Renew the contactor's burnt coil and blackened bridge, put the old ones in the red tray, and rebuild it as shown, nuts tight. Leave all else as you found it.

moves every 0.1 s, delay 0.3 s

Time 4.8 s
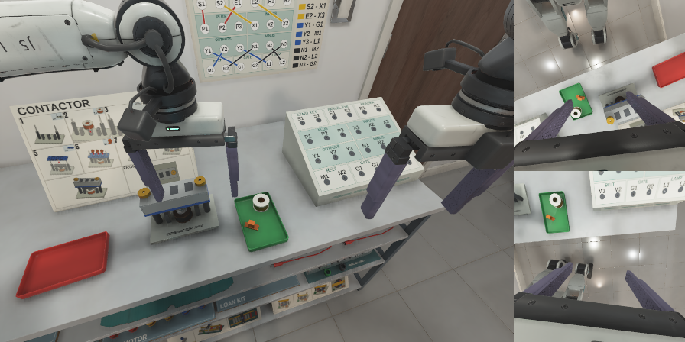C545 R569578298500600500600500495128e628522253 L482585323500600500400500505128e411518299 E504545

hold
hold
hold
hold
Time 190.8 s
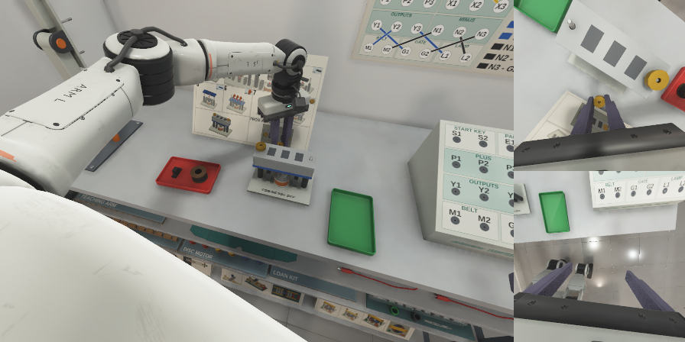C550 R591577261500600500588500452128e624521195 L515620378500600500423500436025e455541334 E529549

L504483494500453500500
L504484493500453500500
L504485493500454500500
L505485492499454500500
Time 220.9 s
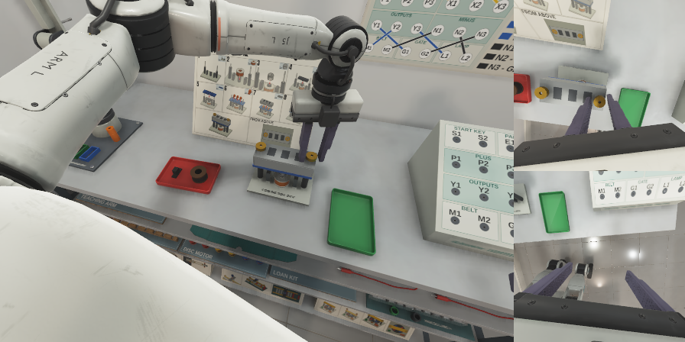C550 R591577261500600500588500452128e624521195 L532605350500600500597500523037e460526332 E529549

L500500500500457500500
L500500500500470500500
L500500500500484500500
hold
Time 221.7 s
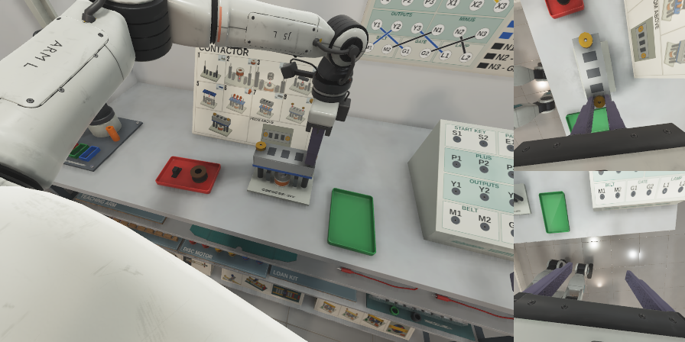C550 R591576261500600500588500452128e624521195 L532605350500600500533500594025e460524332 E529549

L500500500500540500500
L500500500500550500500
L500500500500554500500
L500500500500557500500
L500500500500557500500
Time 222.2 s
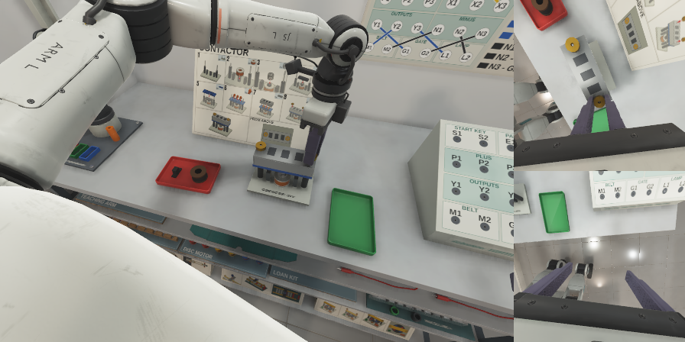C550 R591576261500600500588500452128e624521195 L532605350500600500574500567025e460525332 E529549

L500500500500557500500
L500500500500557500500
L500500500500557500500e499500500
L500500500500557500500
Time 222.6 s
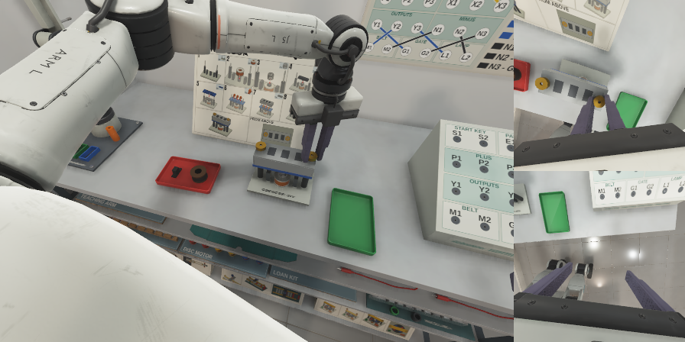C550 R591576261500600500588500452128e624521195 L532605350500600500600500498025e459528332 E529549

L500500500500558500500
L500500500500558500500
L500500500500557500500
L500500500500557500500
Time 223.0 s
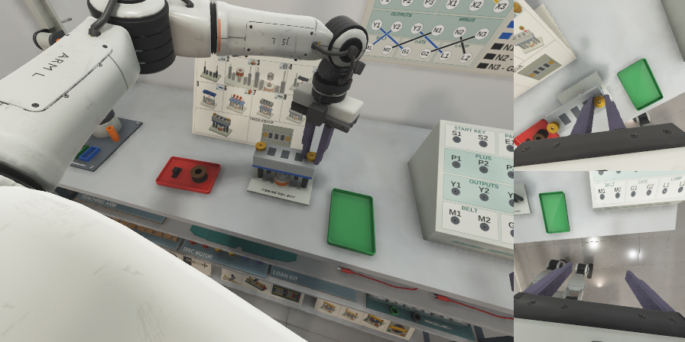C550 R591577261500600500588500452128e624521195 L532605350500600500563500422025e459529333 E529549

L500500500500557500500
L500500500500557500500
L500500500500557500500
L500500500500558500500
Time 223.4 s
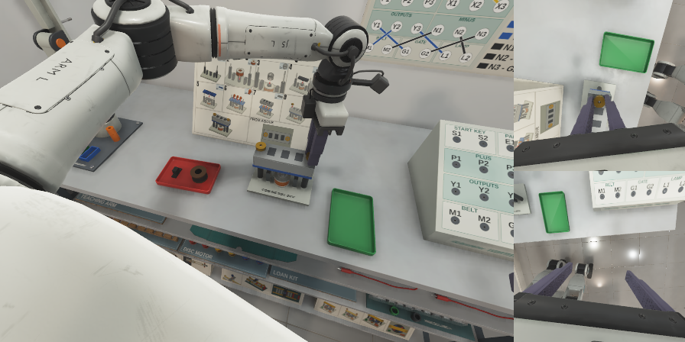C550 R591577261500600500588500452128e624521195 L532605349500600500481500402025e459531333 E529549

L500500500500559500500
L500500500500559500500e500500500
L500500500500560500500
L500500500500557500500
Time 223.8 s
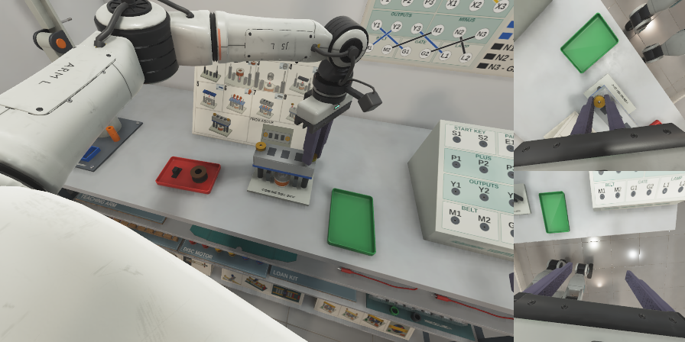C550 R591577261500600500588500452128e624521195 L532605350500600500414500449026e459533333 E529549

L500500500500546500500
L500500500500532500500
L500500500500518500500
hold
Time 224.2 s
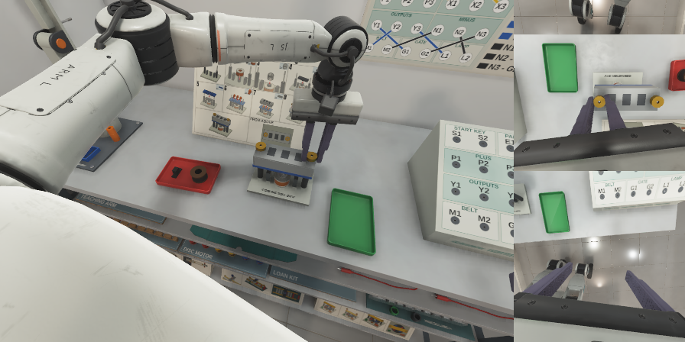C550 R591577261500600500588500452128e624521195 L532605350500600500404500530027e459534333 E529549

hold
L500500500500501500513
hold
hold
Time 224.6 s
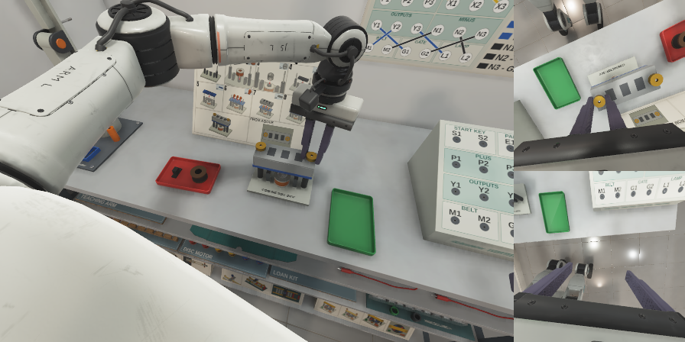C550 R591577261500600500588500452128e624521195 L532605350500600500413500549027e459534333 E529549

hold
hold
hold
hold
hold
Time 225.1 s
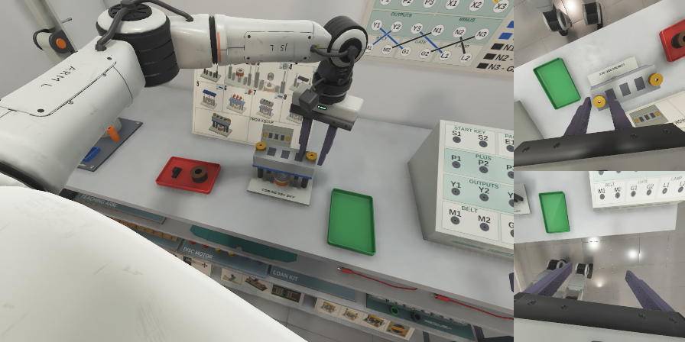C550 R591577261500600500588500452128e624521195 L532605350500600500413500550040e459534333 E529549

L499491499500500500503
L499482498500499500533
L497478491500493500500
L494478482500484500540
L491474473500472500540
L489471466500463500534e487477498
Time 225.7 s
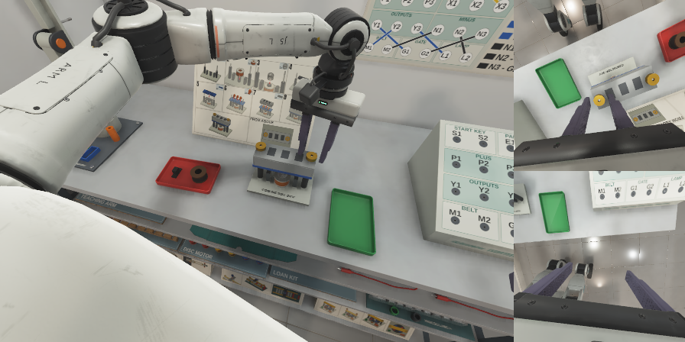C550 R591577261500600500588500452128e624521195 L532600349500600500412500548065e457531333 E529549

L489470464500461500500
L489473466499464500500
L491479474499475500500
L494486482499487501500
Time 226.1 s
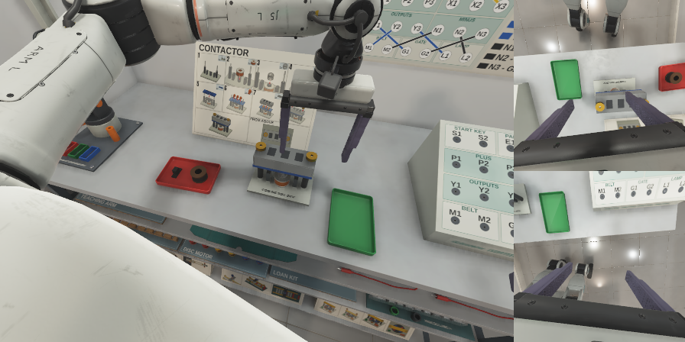C550 R591577261500600500588500452128e624521195 L527587334501600501400501498128e452522333 E529549

L497493490499495501500
L500498497499499500500
hold
hold
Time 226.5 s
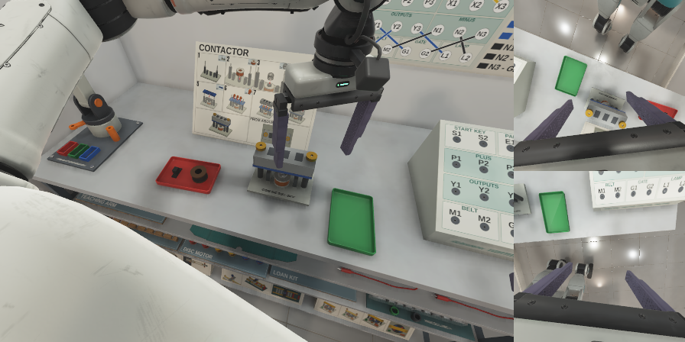C550 R591577261500600500588500452128e624521195 L524580326500600501404500473128e450517332 E529549

hold
hold
hold
hold
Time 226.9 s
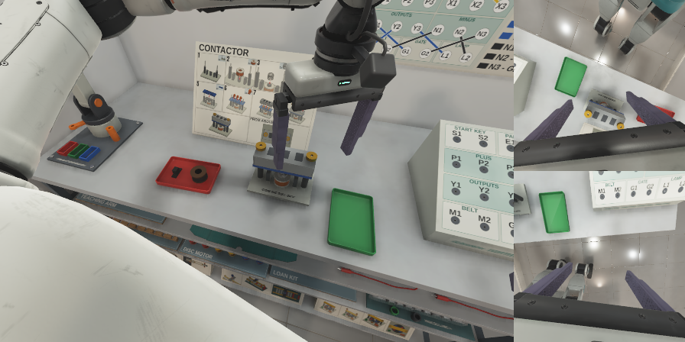C550 R591577261500600500588500452128e624521195 L524580326500600500404500473128e449518332 E529549

hold
hold
hold
hold
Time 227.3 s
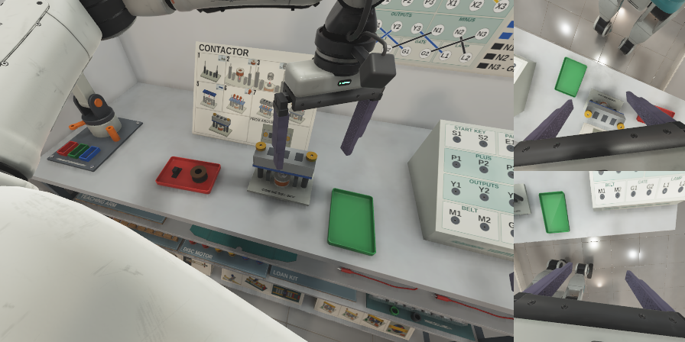C550 R591577261500600500588500452128e624521195 L524580326500600500404500473128e449518332 E529549

hold
hold
hold
hold
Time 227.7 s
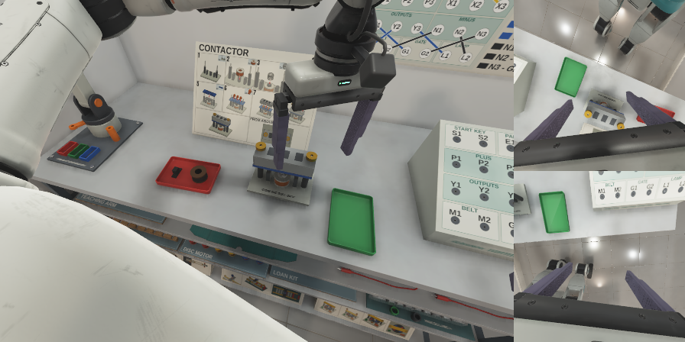C550 R591577261500600500588500452128e624521195 L524580326500600500404500473128e450518332 E529549

done
